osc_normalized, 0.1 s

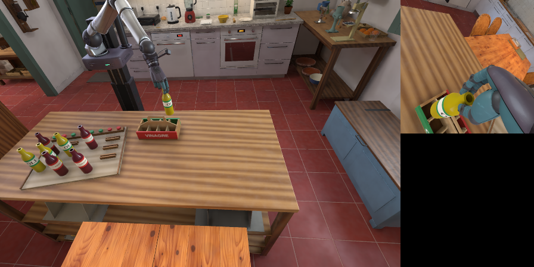R 441 541 305, 0 0 -100, 86 51 0, 15, tips 15 30 124, 24 60 125, 6 62 125, -10 43 56, -22 42 51. Base. Camera 1362 845 860, -71 -10 -69, -7 100 -7

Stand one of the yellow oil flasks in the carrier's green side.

[-0.002, 0.001, -0.087, 0.000, 0.000, 0.000, 0.99, 0.000, 0.000, 0.000, 0.000, 0.000, 0.000, 0.000, 0.000, 0.000, 0.000, 0.000, 0.000, 0.000, 0.000, 0.000, 0.000, 0.000, 0.000]
